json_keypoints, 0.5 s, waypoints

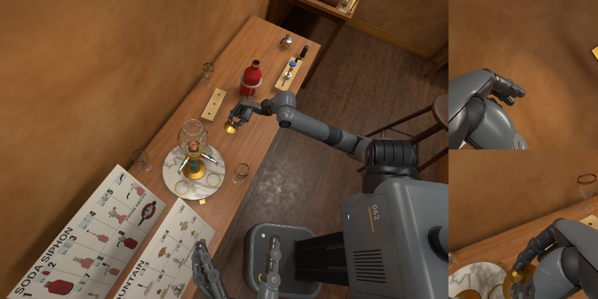R 467 -446 194, 52 56 -64, 60 -78 -19, 3, tips 15 32 123, 25 59 125, 6 45 64, -14 42 57. L 477 54 617, 20 -98 7, -98 -20 -2, 96, tips 17 13 122, 29 -106 123, 6 -107 125, -18 -107 121. Base. Camera 537 84 1012, -5 -44 -90, -99 -10 10
{"right": {"points": [403.9, -513.1, 271.0, 459.6, -436.7, 196.1, 473.5, -454.8, 191.7], "thumb": [15.2, 32.2, 123.3], "index": [24.6, 59.1, 124.9], "middle": [5.6, 44.9, 63.8], "ring": [-13.5, 42.3, 57.0]}, "left": {"points": [452.8, 171.6, 609.3, 419.8, 42.7, 616.3, 533.5, 65.8, 618.2], "thumb": [16.9, 12.6, 122.0], "index": [29.1, -106.0, 123.5], "middle": [5.6, -106.9, 124.6], "ring": [-18.0, -107.0, 121.0]}, "base": [0.0, 0.0, 0.000]}

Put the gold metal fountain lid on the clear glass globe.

{"right": {"points": [505.9, -483.3, 434.3, 557.5, -404.4, 359.4, 570.5, -419.0, 355.6], "thumb": [19.6, 47.2, 119.0], "index": [23.7, 43.9, 119.0], "middle": [5.6, 44.9, 63.7], "ring": [-13.4, 42.4, 56.9]}, "left": {"points": [453.0, 171.9, 609.2, 419.9, 42.9, 616.3, 533.6, 66.1, 618.2]}}
